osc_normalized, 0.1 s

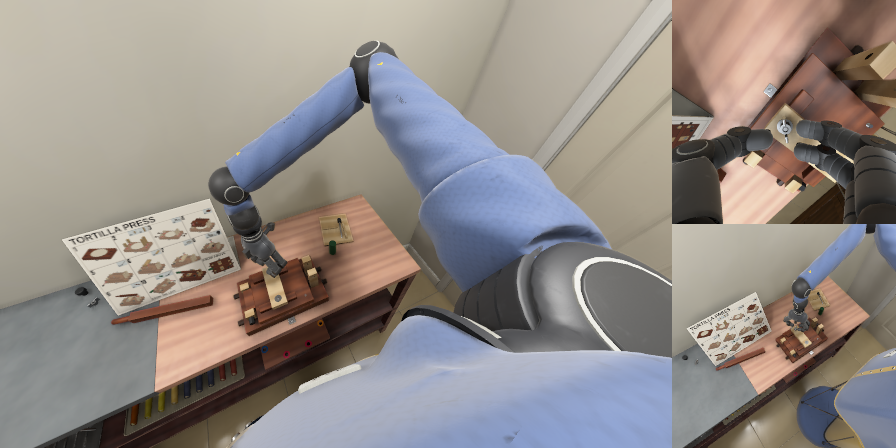R 599 -35 1005, -1 -1 -100, -86 -51 1, 25, tips 0 -25 158, 15 23 160, -15 23 160. Base. Head -30 49. Camera 126 -44 1703, 57 -33 -76, -50 -87 0

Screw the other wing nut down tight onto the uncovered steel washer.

[-0.002, 0.000, 0.018, 0.000, 0.000, 0.000, 0.67, 0.000, 0.000, 0.000, 0.000, 0.000, 0.000, 0.000, 0.000, 0.000, 0.000, 0.000, 0.000, 0.000, 0.000]
